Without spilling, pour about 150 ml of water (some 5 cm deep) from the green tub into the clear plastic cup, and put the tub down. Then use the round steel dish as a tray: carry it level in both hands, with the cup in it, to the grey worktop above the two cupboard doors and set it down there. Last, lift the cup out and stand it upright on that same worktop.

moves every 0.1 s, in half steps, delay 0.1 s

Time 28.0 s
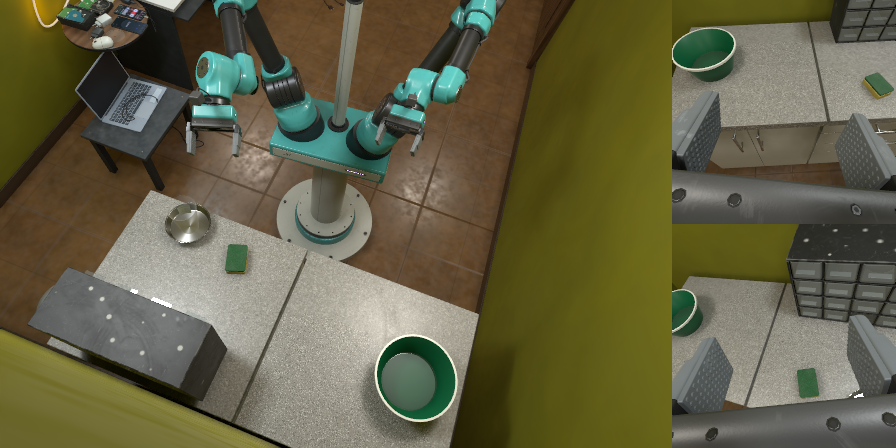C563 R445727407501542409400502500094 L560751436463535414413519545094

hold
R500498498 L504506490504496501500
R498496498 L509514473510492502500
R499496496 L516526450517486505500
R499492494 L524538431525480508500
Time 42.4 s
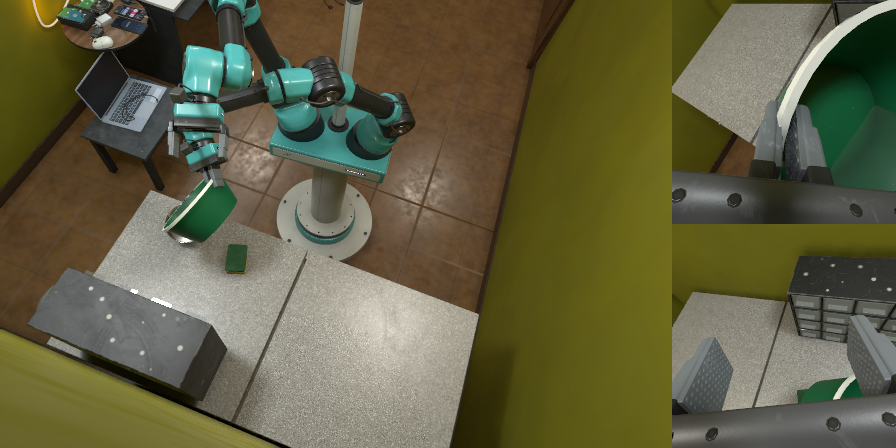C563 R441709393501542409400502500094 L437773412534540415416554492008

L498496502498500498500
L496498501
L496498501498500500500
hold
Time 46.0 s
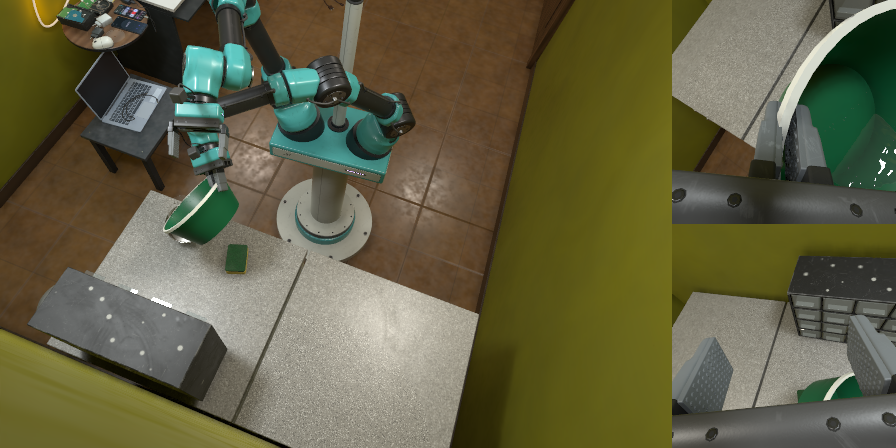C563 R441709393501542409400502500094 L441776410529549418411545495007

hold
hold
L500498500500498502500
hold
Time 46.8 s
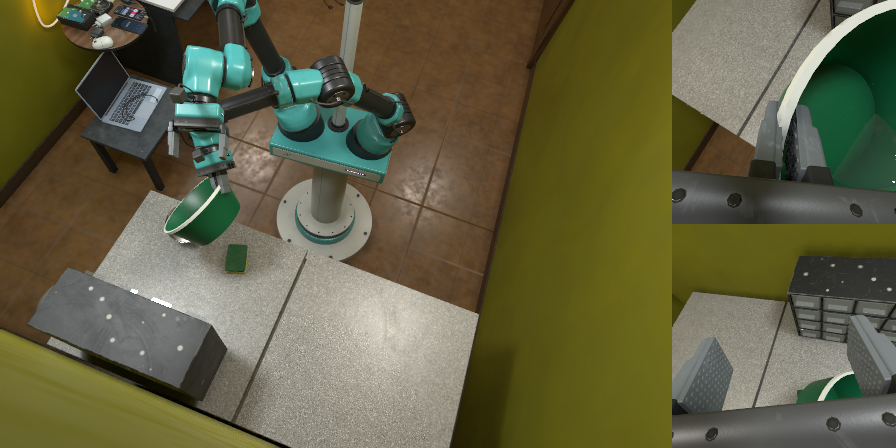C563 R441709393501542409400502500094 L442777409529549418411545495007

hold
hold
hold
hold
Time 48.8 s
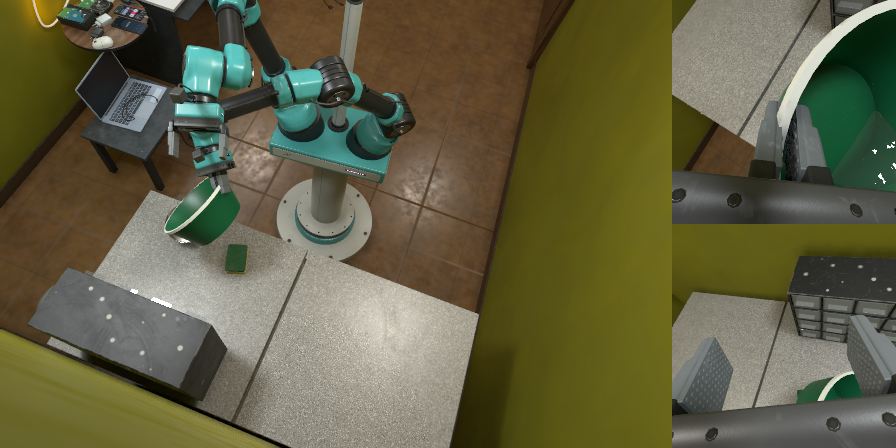C563 R441709393501542409400502500094 L442777409529549418411545495007

hold
hold
hold
hold
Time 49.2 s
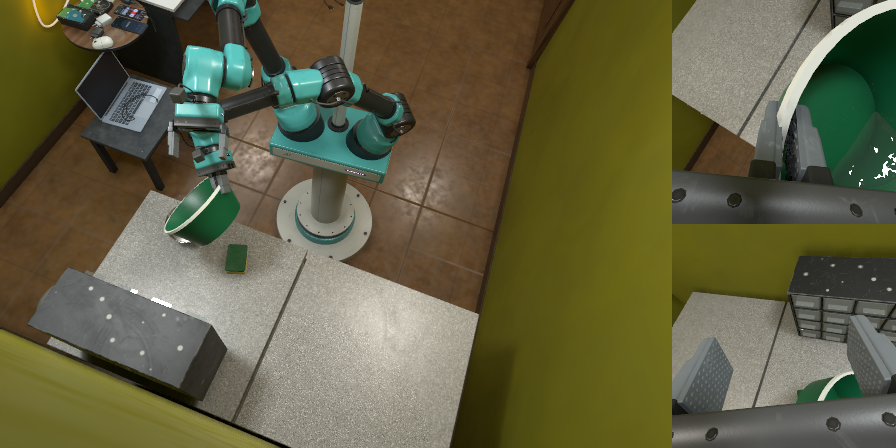C563 R441709393501542409400502500094 L442777409529549418411545495007

hold
hold
hold
hold
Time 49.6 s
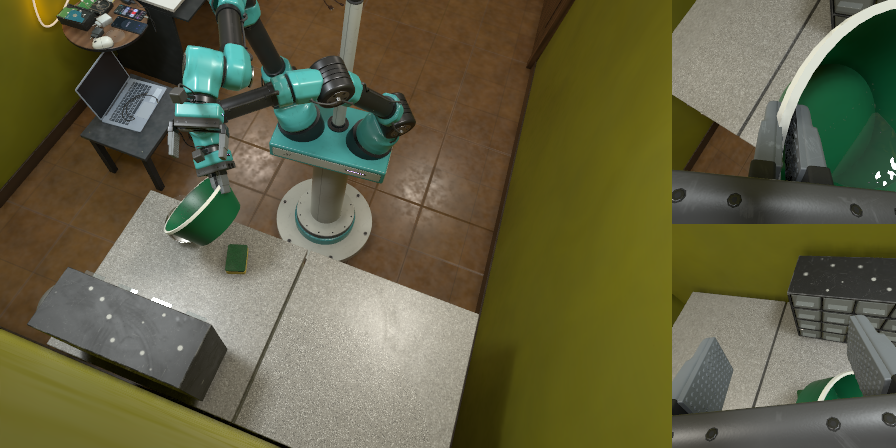C563 R441709393501542409400502500094 L442777409529549418411545495007

hold
hold
hold
hold
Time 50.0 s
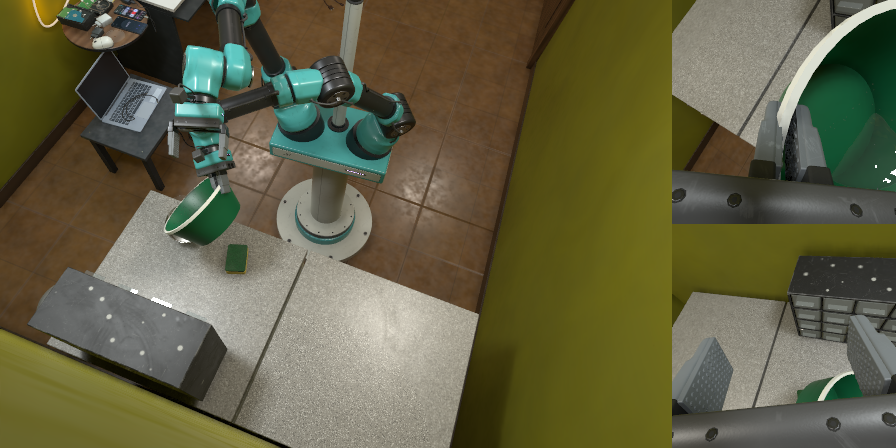C563 R441709393501542409400502500094 L442777409529549418411545495007

hold
hold
hold
hold
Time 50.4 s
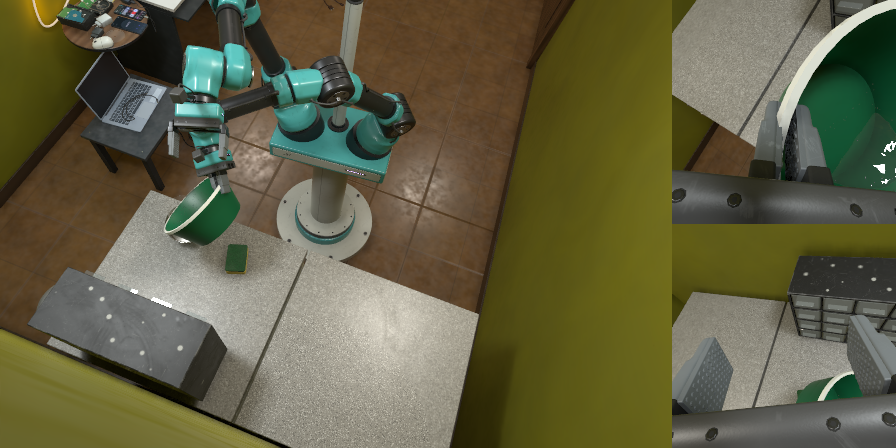C563 R441709393501542409400502500094 L442777409529549418411545495007

hold
hold
hold
hold
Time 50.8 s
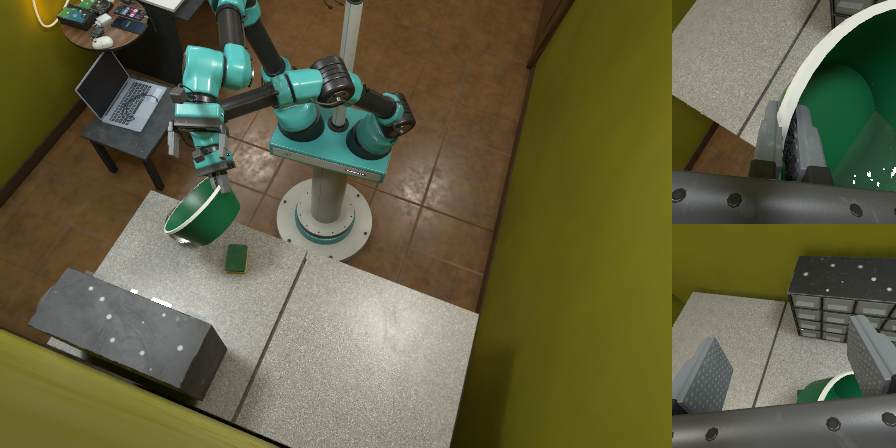C563 R441709393501542409400502500094 L442777409529549418411545495007

hold
hold
hold
hold
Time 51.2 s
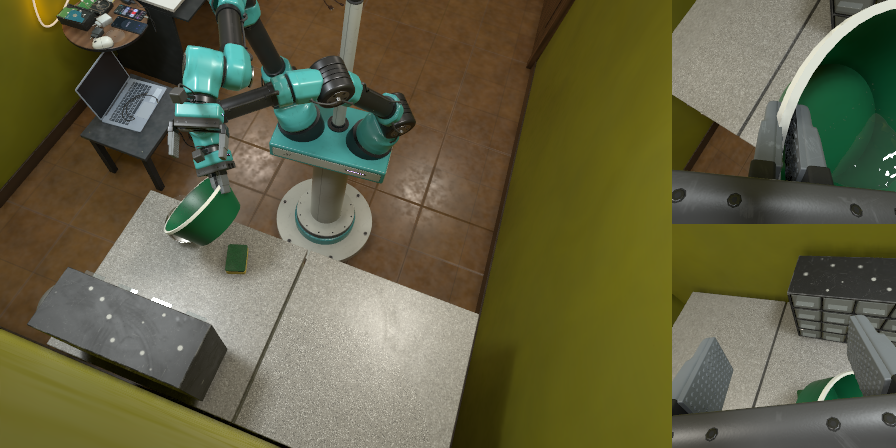C563 R441709393501542409400502500094 L442777409529549418411545495007

hold
hold
hold
hold
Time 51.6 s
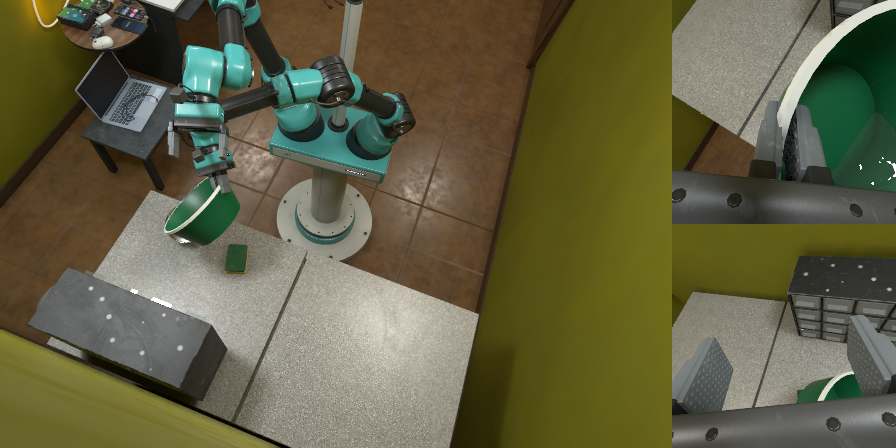C563 R441709393501542409400502500094 L442777409529549418411545495007

hold
hold
hold
hold
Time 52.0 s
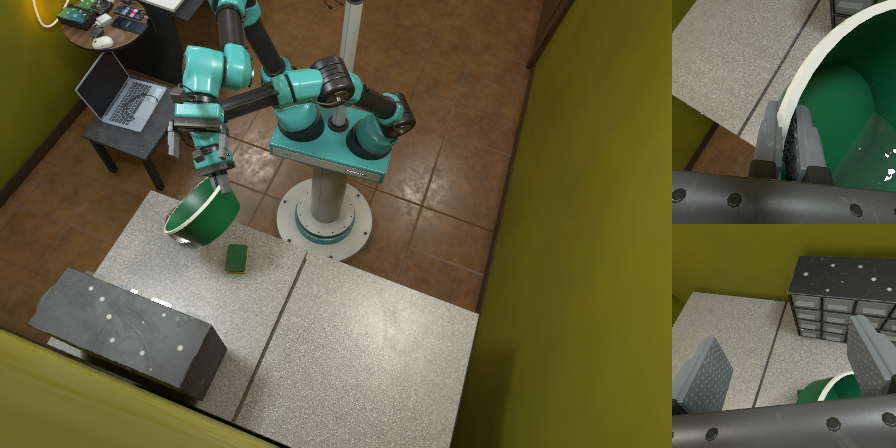C563 R441709393501542409400502500094 L442777409529549418411545495007

hold
hold
hold
hold
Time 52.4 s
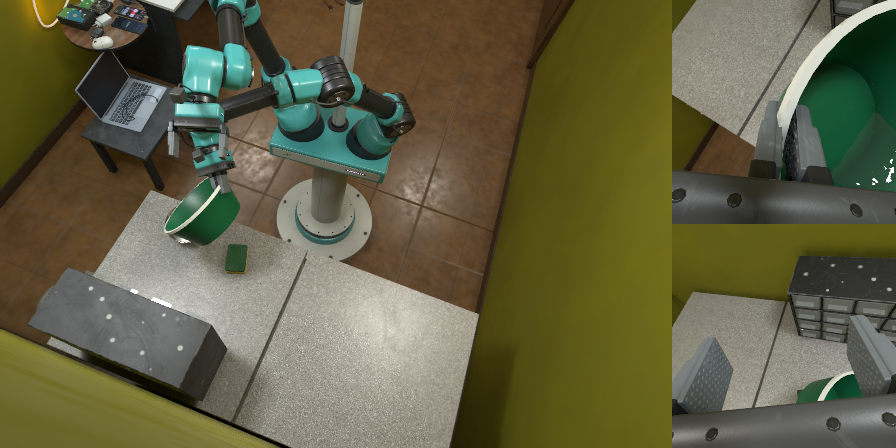C563 R441709393501542409400502500094 L442777409529549418411545495007

hold
hold
hold
hold
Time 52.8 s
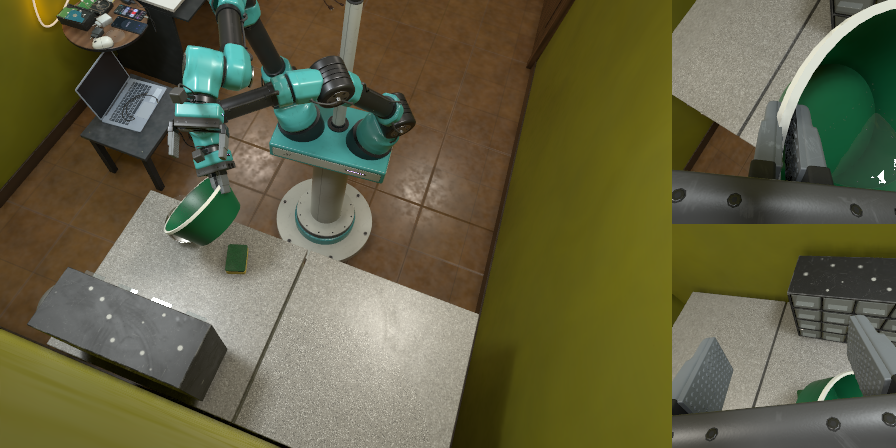C563 R441709393501542409400502500094 L442777409529549418411545495007

hold
hold
hold
hold
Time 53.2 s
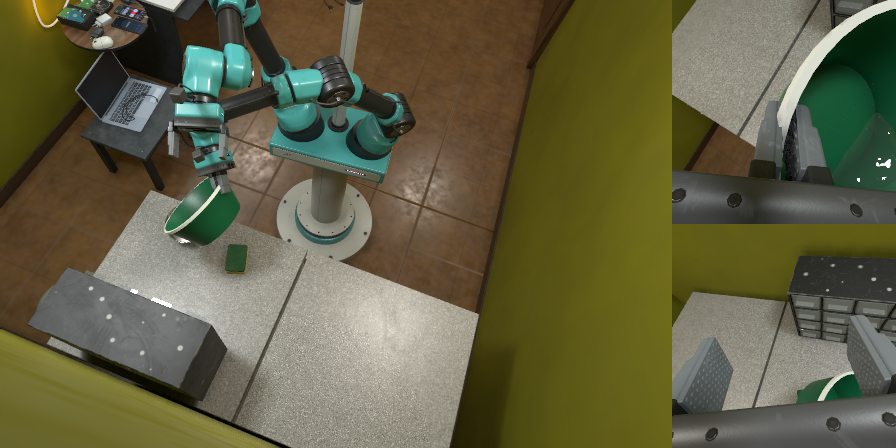C563 R441709393501542409400502500094 L442777409529549418411545495007

hold
hold
hold
hold
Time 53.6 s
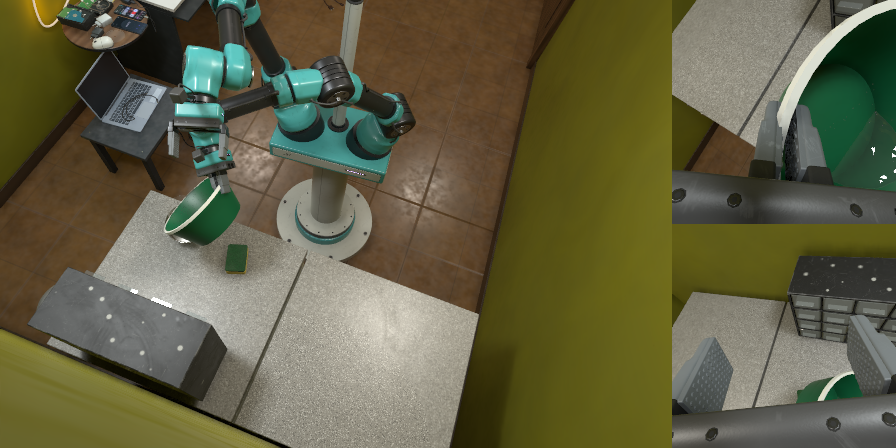C563 R441709393501542409400502500094 L442777409529549418411545495007

hold
hold
hold
hold
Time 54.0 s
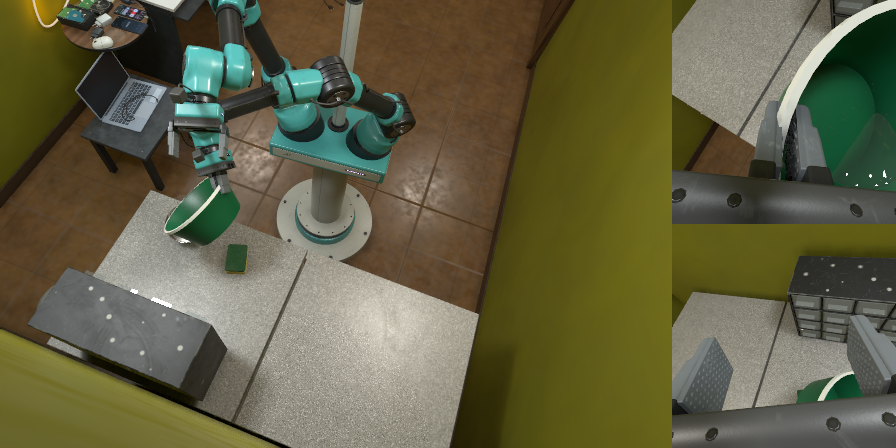C563 R441709393501542409400502500094 L442777409529549418411545495007

hold
hold
hold
hold
